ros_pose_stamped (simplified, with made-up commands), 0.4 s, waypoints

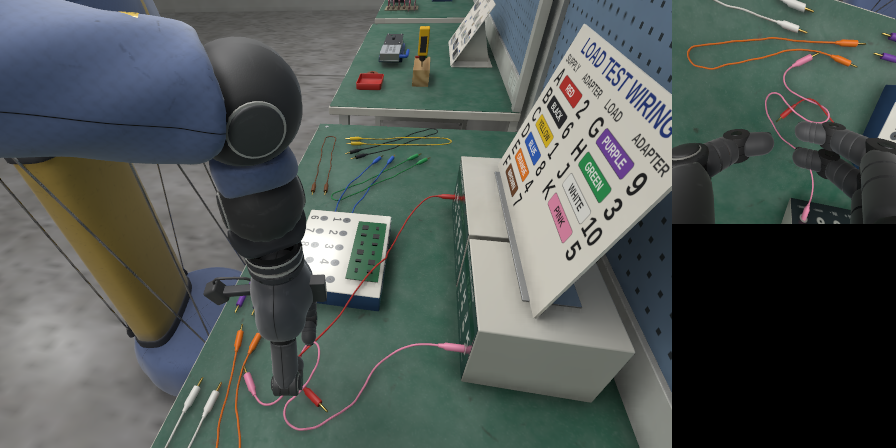R 556 -635 953, 1 0 -100, -1 100 0, 20, tips 0 -22 159, 15 20 160, -15 20 160. Base. Camera 639 -906 1416, -5 76 -65, 100 2 -5
pose: {position: {x: 0.5564, y: -0.6353, z: 0.9527}, orientation: {x: -0.006, y: 1.000, z: -0.001, w: 0.003}}
gripper: {position: 0.0199}
thumb: {thumb_x: 0.0000, thumb_y: -0.0221, thumb_z: 0.1586}
index: {index_x: 0.0152, index_y: 0.0202, index_z: 0.1600}
middle: {middle_x: -0.0152, middle_y: 0.0204, middle_z: 0.1599}
base: {forward: 0.0000, left: 0.0000, turn_left: 0.000}

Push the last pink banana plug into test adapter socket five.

pose: {position: {x: 0.5138, y: -0.6124, z: 0.9511}, orientation: {x: -0.354, y: 0.935, z: 0.000, w: 0.003}}
gripper: {position: 0.0195}
thumb: {thumb_x: 0.0000, thumb_y: -0.0221, thumb_z: 0.1585}
index: {index_x: 0.0152, index_y: 0.0203, index_z: 0.1599}
middle: {middle_x: -0.0152, middle_y: 0.0201, middle_z: 0.1598}
